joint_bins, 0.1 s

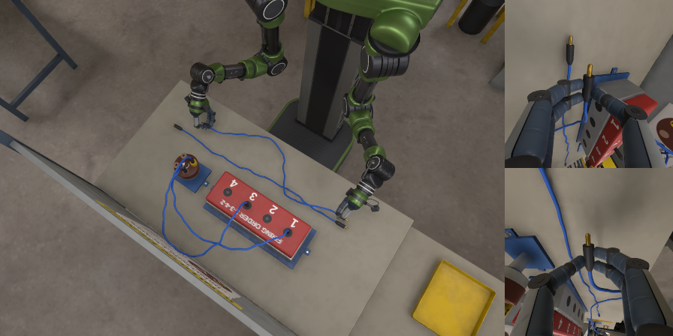R joints 26 -10 132 -150 79 -12, 445 -286 901, 17 28 -94, -99 6 -16, 8, tips 0 -12 143, 12 14 146, -12 12 146. L joints 39 -12 131 -135 63 -30, 471 374 933, 51 -14 -85, 86 10 50, 8, tips 0 10 144, 12 -15 146, -12 -14 146. Torso joints 586. Base. Camera 839 330 2313, -23 -23 -95, -57 82 -6

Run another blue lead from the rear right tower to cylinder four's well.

131 129 127 136 122 134 0 128 128 128 128 128 128 128 128 128 117 123 129 135 107 131 0 128 128 128 128 128 128 128 128 128 128 128 128 128
